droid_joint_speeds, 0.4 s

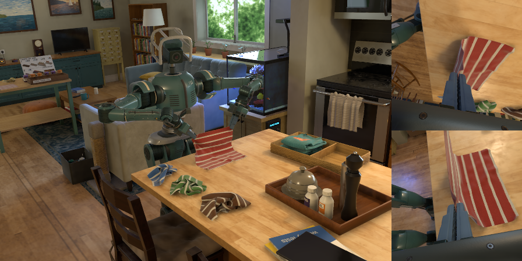R joints 90 64 -92 117 120 -55 133, 399 -127 141, 0 70 -72, 100 -1 -2, 3. L joints 91 57 -88 116 109 -67 -35, 405 126 136, -2 -50 -87, 100 -3 -1, 2. Torso joints 457. Base. Camera 1977 -1176 843, -78 53 -33, 57 82 -5

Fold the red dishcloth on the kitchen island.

[-0.08, -0.23, 0.01, -0.46, 0.20, -0.22, -0.09, 0.95, -0.10, -0.30, 0.00, -0.57, 0.23, -0.22, -0.26, 1.00, 0.000, 0.000, 0.000, 0.000]
